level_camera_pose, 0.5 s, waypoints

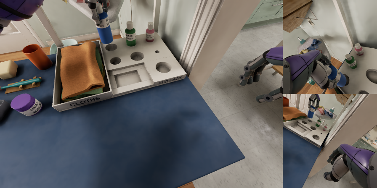R 264 233 173, 0 100 0, -22 0 98, 34, tips 15 22 124, 21 71 126, 4 71 125, -12 72 122. L -138 200 452, 0 100 1, -11 1 -99, 41, tips 15 -16 124, 24 -72 125, 6 -72 125, -10 -43 56. Base. Head 8 56. Camera 355, 0 83 56, 100 0 0
R566558293500600500478500598034t500500500i500500500m500500500r500500500 L466550363500600501489501401041t500500500i500500500m500500500r500500500 B500500500 E500500

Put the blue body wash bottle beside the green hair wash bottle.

Rt500499500 L468557365500600502488502401026t502478496i499511497m500512496 E500499
